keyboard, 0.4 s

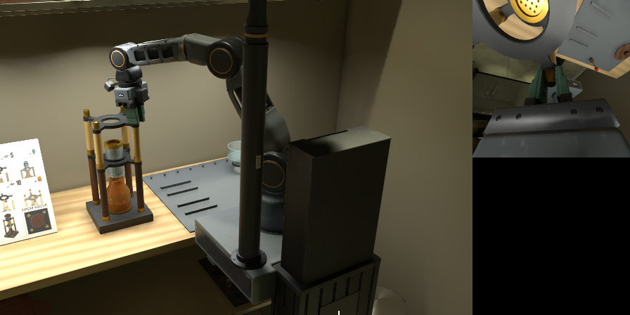R -293 526 1437, 10 99 -5, 45 0 89, 17. Base. Camera 880, 1 41 91, 100 -2 0

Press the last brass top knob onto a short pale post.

> a1 r17 j1 x17
